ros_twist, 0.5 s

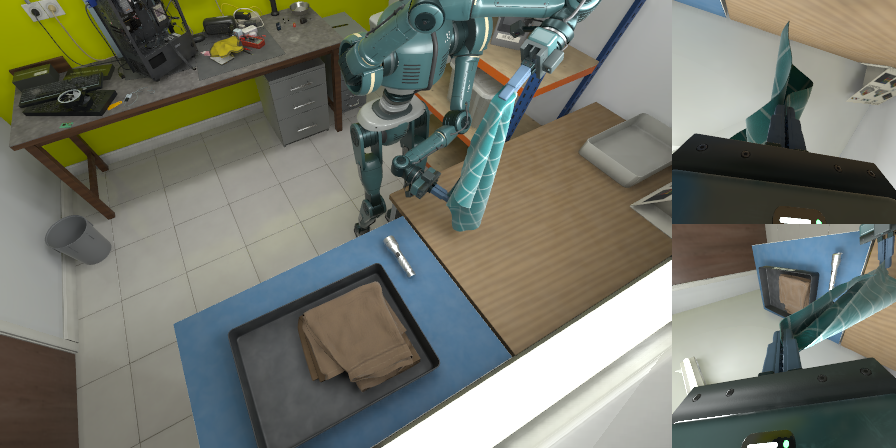R 505 -89 571, 17 -72 -67, -17 65 -74, 2. L 471 -90 153, 93 35 -6, -35 94 0, 2. Base. Camera 908 -689 1021, -50 21 -84, 44 90 -4

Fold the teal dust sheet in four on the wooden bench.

right_twist: {linear: {x: 0.000, y: -0.005, z: -0.007}, angular: {x: 0.02, y: 0.01, z: 0.12}}
right_gripper: {position: 0.000}
left_twist: {linear: {x: 0.005, y: 0.033, z: 0.008}, angular: {x: -0.01, y: -0.01, z: -0.31}}
left_gripper: {position: 0.000}
cmd_vel: {linear: {x: 0.000, y: 0.000}, angular: {z: 0.000}}
